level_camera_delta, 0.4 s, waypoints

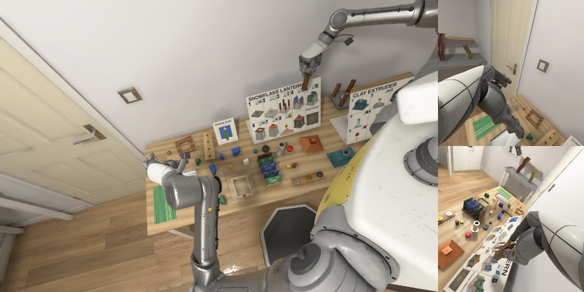R 322 704 769, 2 100 -7, -95 0 -31, 5, tips 16 35 134, 17 63 135, 7 49 68, -11 47 60. L -273 595 311, -2 72 69, 99 11 -10, 104, tips 9 10 133, 25 -112 135, 6 -113 135, -11 -113 131. Base. Camera 1853, -13 86 50, 99 15 0

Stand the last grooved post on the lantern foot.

R500500500500500500495t502521493i503480492m500500500r500500500 L500500499500500500500 B439392473
